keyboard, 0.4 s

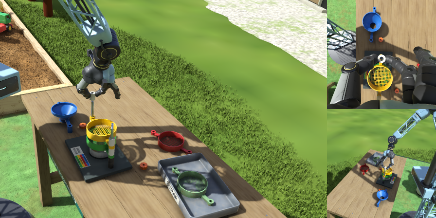R -203 653 1134, -22 90 37, 86 0 51, 14, tips 0 -20 175, 30 94 176, 0 18 177, -30 96 176. Base. Camera 1652, 6 52 85, 99 -12 0

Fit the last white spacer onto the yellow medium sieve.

> f59 x14
